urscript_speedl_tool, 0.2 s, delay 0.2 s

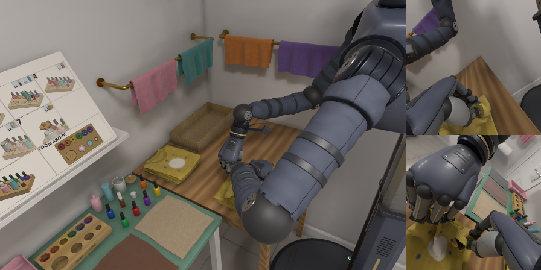R 64 739 795, 6 99 8, -59 10 -80, 0, tips 17 39 125, 22 54 127, 8 52 125, -13 47 122, -28 49 109. L 167 738 726, 16 96 22, -53 27 -80, 0, tips 15 -36 124, 22 -50 126, 3 -49 126, -13 -47 121, -28 -49 109. Base. Camera 858, -5 58 82, 100 8 0

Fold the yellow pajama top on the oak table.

speedl(in_tool([-0.033, 0.035, 0.041, 0.03, 0.00, 0.00]), a=5) # right
rq_move(255) # right
set_thumb([0.000, 0.000, 0.000]) # right
set_index([0.000, 0.000, 0.000]) # right
set_middle([0.000, 0.000, 0.000]) # right
set_ring([0.000, 0.000, 0.000]) # right
set_little([0.000, 0.000, 0.000]) # right
speedl(in_tool([-0.020, 0.044, 0.036, 0.04, 0.00, 0.00]), a=5) # left
rq_move(255) # left
set_thumb([0.000, 0.000, 0.000]) # left
set_index([0.000, 0.000, 0.000]) # left
set_middle([0.000, 0.000, 0.000]) # left
set_ring([0.000, 0.000, 0.000]) # left
set_little([0.000, 0.000, 0.000]) # left
set_base([0.000, 0.000, 0.00])
